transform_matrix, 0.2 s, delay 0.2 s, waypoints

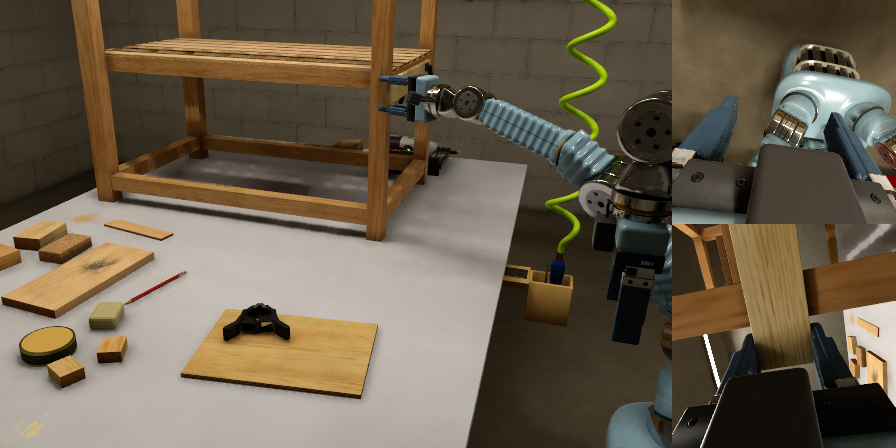R 745 -397 372, 93 -37 -2, -2 0 -100, 54. L 280 248 251, 0 0 -100, 0 -100 0, 94. Camera 391 988 623, 30 -88 -37, -95 -32 1
right matrix: -0.369 -0.016 0.929 0.745 -0.929 0.004 -0.369 -0.397 0.003 -1.000 -0.017 0.372; gripper: 0.054
left matrix: 1.000 0.000 -0.002 0.280 0.000 -1.000 0.001 0.248 -0.002 -0.001 -1.000 0.251; gripper: 0.094

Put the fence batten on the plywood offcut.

right matrix: -0.359 -0.034 0.933 0.745 -0.933 0.016 -0.359 -0.350 -0.003 -0.999 -0.038 0.372; gripper: 0.044
left matrix: 1.000 0.000 0.000 0.280 0.000 -1.000 0.000 0.248 0.000 0.000 -1.000 0.251
